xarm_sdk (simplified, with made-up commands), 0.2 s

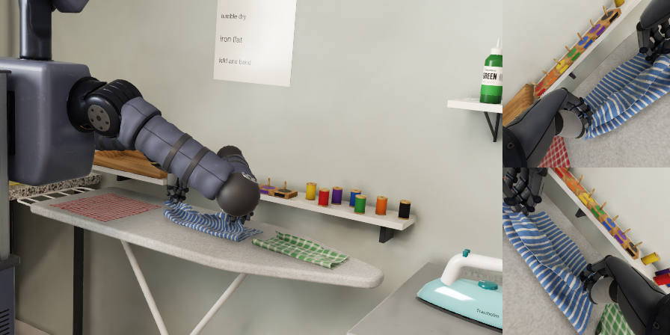R 498 -291 926, 0 0 -100, 98 20 -1, 0, tips 16 56 118, 28 58 125, 4 58 125, -12 52 122, -28 55 109. L 508 -82 945, 0 0 -100, -97 23 0, 0, tips 19 -47 122, 23 -59 126, 4 -48 121, -13 -50 122, -28 -52 109. Base. Camera -926 -1122 1403, 86 47 -19, 49 -87 7
right.set_servo_cartesian([498.5, -291.5, 925.7, -179.7, 0.0, 101.8])
right.set_gripper_position(0)
right.move_thumb(16.2, 55.6, 117.7)
right.move_index(27.9, 57.7, 125.2)
right.move_middle(3.6, 58.1, 125.0)
right.move_ring(-12.2, 52.5, 121.5)
right.move_little(-27.7, 54.7, 109.5)
left.set_servo_cartesian([507.7, -81.6, 944.9, 179.9, 0.2, -103.1])
left.set_gripper_position(0)
left.move_thumb(18.6, -46.9, 121.7)
left.move_index(23.0, -58.6, 126.0)
left.move_middle(3.9, -48.3, 121.5)
left.move_ring(-12.5, -50.3, 121.7)
left.move_little(-27.8, -52.4, 109.2)
base.move(0.0, 0.0, 0.0)

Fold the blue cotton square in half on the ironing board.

right.set_servo_cartesian([496.5, -291.6, 929.4, -179.9, 0.0, 101.8])
right.move_thumb(19.9, 77.4, 102.7)
right.move_index(19.2, 36.2, 115.1)
right.move_middle(4.2, 47.4, 120.2)
right.move_ring(-12.2, 52.4, 121.5)
left.set_servo_cartesian([503.3, -81.6, 956.5, 179.9, 0.2, -103.1])
left.move_thumb(21.1, -78.5, 101.5)
left.move_index(19.1, -33.6, 114.7)
left.move_middle(4.4, -44.7, 119.6)
left.move_ring(-12.5, -50.2, 121.7)
